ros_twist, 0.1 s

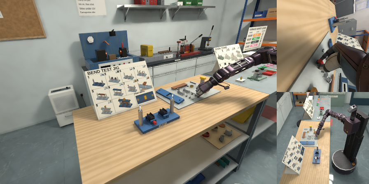R 479 -298 27, 45 -27 -85, 52 85 0, 6, tips 13 26 105, 13 52 106, 5 36 62, -8 34 55, -18 33 50. Base. Camera 427 623 472, 46 -78 -43, -87 -48 -6

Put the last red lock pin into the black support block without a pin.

twist: {linear: {x: 0.000, y: 0.000, z: 0.000}, angular: {x: 0.00, y: 0.00, z: 0.00}}
gripper: {position: 0.000}
thumb: {thumb_x: 0.000, thumb_y: 0.041, thumb_z: -0.014}
index: {index_x: 0.005, index_y: -0.038, index_z: -0.015}
middle: {middle_x: 0.000, middle_y: 0.000, middle_z: -0.016}
ring: {ring_x: 0.000, ring_y: 0.007, ring_z: -0.015}
little: {little_x: -0.005, little_y: -0.003, little_z: -0.012}
cmd_vel: {linear: {x: 0.000, y: 0.000}, angular: {z: 0.00}}
